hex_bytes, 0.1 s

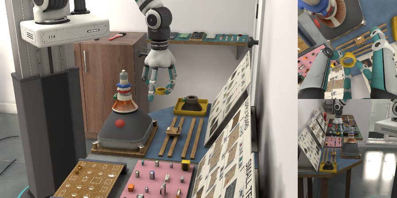R 31 489 1338, 1 100 0, 100 -1 -7, 38, tips 0 -25 146, 90 -29 145, 17 23 146, -16 22 146, -89 -29 145. Base. Camera 710, -1 37 93, 100 2 0

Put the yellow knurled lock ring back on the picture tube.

83677574D80B7FB719D95800800800800800800800800800800800800800800800800800800
